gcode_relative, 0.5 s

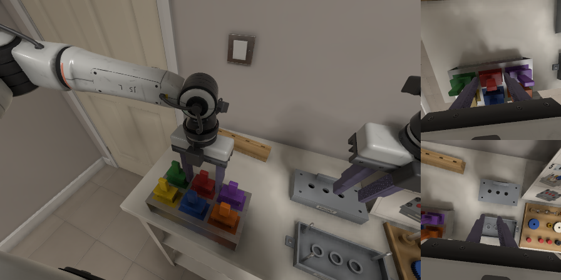R 404 -200 188, 20 -2 -98, -11 -99 0, 34. L 394 115 99, 0 0 -100, -11 -99 0, 74. Base. Camera 149 23 501, 70 21 -69, 28 -96 0

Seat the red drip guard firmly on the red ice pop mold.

T2 G91 G1 X0.5 Y1.6 Z54.4
